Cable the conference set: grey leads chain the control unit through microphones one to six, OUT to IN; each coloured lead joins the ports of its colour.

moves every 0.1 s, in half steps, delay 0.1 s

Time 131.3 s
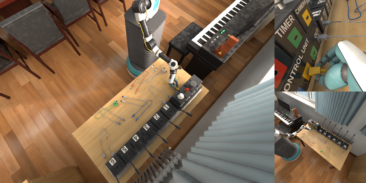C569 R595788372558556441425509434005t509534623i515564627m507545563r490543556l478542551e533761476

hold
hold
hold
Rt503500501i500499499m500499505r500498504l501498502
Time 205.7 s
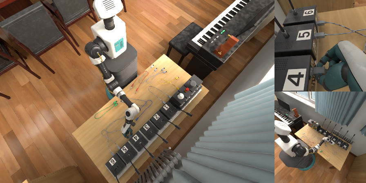C569 R488786262540572444413512452002t508537622i515562625m506545563r490543556l478542551e449762368

R502498497498500499500t502506498i501493498
R498498499t500499500i500501500
R497496500499500502500t500497500i499503500
R493484507t501495500i500504500
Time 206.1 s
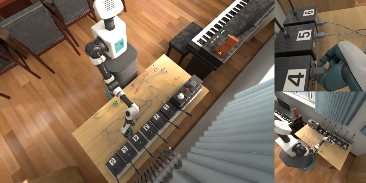C569 R488786262541572444413512452006t507534622i515564626m506545563r490543556l478542551e448763368

R483468517t505491501i500506499m500498503r500498504l501498502
R466444537500496500500t506491502i500503500m500499503l500499503
R453432555500490500500t505495502m500498508r500498506l501498505
R450446562499472502500t503498501m500499507r500500504l500499503
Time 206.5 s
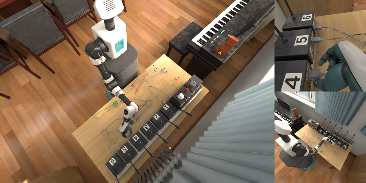C569 R483778267542572445414511450016t513525624i515569625m507543567r490541560l478540554e443766371

R459474559496452502500m500499504r500500504
R467496553495438504500m500500502l500500502
R475500548495436504500m500501502r500500502
R477500545495436504500r500500502
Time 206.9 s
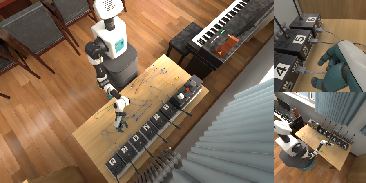C569 R476775278557572460436508423016t514525624i515569626m507543572r490541564l478539557e420769377

R480498545496436502500l500500502
R480498545494436501500m500501501r500499501
R481498543494438501500l501500501
R481504543496436499500
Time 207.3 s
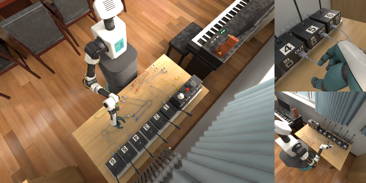C569 R472775287568572484472504404017t514525624i515569626m507544574r490540566l478539559e390759374

R481508543496436499500
R481514543497438498500
R483520540496440499500
R487524532497448498500
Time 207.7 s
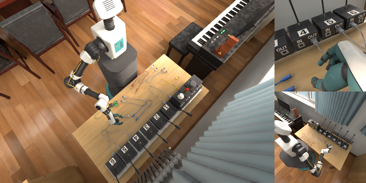C569 R469778296569571511513502401017t514525624i515569626m507544574r490540566l479539559e368736364

R490524525497458498500
R494524515498474499500
R496520509497486500500
R499512504
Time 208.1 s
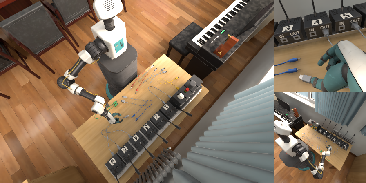C569 R467783300567571523533500406017t514525624i515569626m507544574r490540566l479539559e366730361

R500504503500498500500
hold
hold
hold
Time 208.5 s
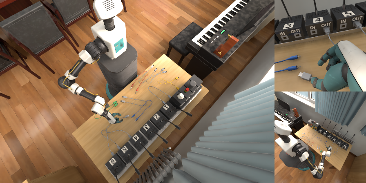C569 R467784300566571524534500406017t514525624i515569626m507544574r490540566l479539559e366731362

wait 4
R514506505500502500500
R525516510500504500500
R539528518500506500500
R544536522499506502500
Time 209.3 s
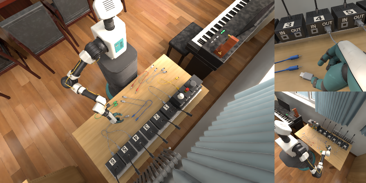C569 R471787302567571523532500405017t514525624i515569626m507544574r490540566l479539559e370741367

R539540518
R528538513500504500500
R515528506
R505520504
